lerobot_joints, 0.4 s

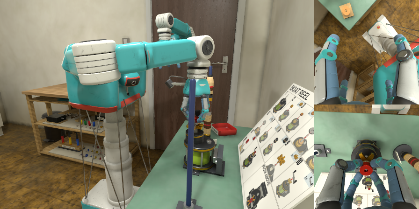R joints 76 62 -60 99 -89 96 -172, 486 -273 170, 0 -1 -100, 70 71 -1, 26, tips 0 -20 123, 19 0 122, 0 19 123, -20 0 123. L joints 105 44 -56 124 -62 98 17, 275 84 307, 0 0 -100, 0 -100 0, 126, tips 0 73 123, 73 0 123, 0 -73 123, -73 0 123. Torso joints 370. Base. Camera 560 -841 372, -33 91 -27, 94 33 -2
{"right_j1.pos": 75.9, "right_j2.pos": 61.6, "right_j3.pos": -59.9, "right_j4.pos": 98.8, "right_j5.pos": -89.1, "right_j6.pos": 96.1, "right_j7.pos": -172.5, "right_grip.pos": 21, "right_thumb_x.pos": 0.0, "right_thumb_y.pos": -19.8, "right_thumb_z.pos": 123.1, "right_index_x.pos": 19.3, "right_index_y.pos": 0.0, "right_index_z.pos": 122.3, "right_middle_x.pos": 0.0, "right_middle_y.pos": 19.4, "right_middle_z.pos": 122.9, "right_ring_x.pos": -19.9, "right_ring_y.pos": 0.0, "right_ring_z.pos": 122.5, "left_j1.pos": 104.7, "left_j2.pos": 43.8, "left_j3.pos": -55.7, "left_j4.pos": 123.9, "left_j5.pos": -62.1, "left_j6.pos": 98.4, "left_j7.pos": 17.4, "left_grip.pos": 100, "left_thumb_x.pos": 0.0, "left_thumb_y.pos": 72.7, "left_thumb_z.pos": 123.1, "left_index_x.pos": 72.8, "left_index_y.pos": 0.0, "left_index_z.pos": 123.1, "left_middle_x.pos": 0.0, "left_middle_y.pos": -72.8, "left_middle_z.pos": 123.1, "left_ring_x.pos": -72.8, "left_ring_y.pos": 0.0, "left_ring_z.pos": 123.1, "t1.pos": 370.1, "forward.pos": 0.0, "left.pos": 0.0, "turn_left.pos": 0.0}

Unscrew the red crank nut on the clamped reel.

{"right_j1.pos": 77.5, "right_j2.pos": 62.2, "right_j3.pos": -61.5, "right_j4.pos": 98.6, "right_j5.pos": -87.8, "right_j6.pos": 95.5, "right_j7.pos": -154.1, "right_grip.pos": 22, "right_thumb_x.pos": 0.0, "right_thumb_y.pos": -20.8, "right_thumb_z.pos": 123.1, "right_index_x.pos": 20.5, "right_index_y.pos": 0.0, "right_index_z.pos": 122.1, "right_middle_x.pos": 0.0, "right_middle_y.pos": 20.5, "right_middle_z.pos": 122.8, "right_ring_x.pos": -20.7, "right_ring_y.pos": 0.0, "right_ring_z.pos": 122.1, "left_j1.pos": 104.8, "left_j2.pos": 43.8, "left_j3.pos": -55.7, "left_j4.pos": 123.8, "left_j5.pos": -62.0, "left_j6.pos": 98.5, "left_j7.pos": 17.4, "left_grip.pos": 100, "left_thumb_x.pos": 0.0, "left_thumb_y.pos": 72.7, "left_thumb_z.pos": 123.1, "left_index_x.pos": 72.8, "left_index_y.pos": 0.0, "left_index_z.pos": 123.1, "left_middle_x.pos": 0.0, "left_middle_y.pos": -72.8, "left_middle_z.pos": 123.1, "left_ring_x.pos": -72.8, "left_ring_y.pos": 0.0, "left_ring_z.pos": 123.1, "t1.pos": 369.2, "forward.pos": 0.0, "left.pos": 0.0, "turn_left.pos": 0.0}
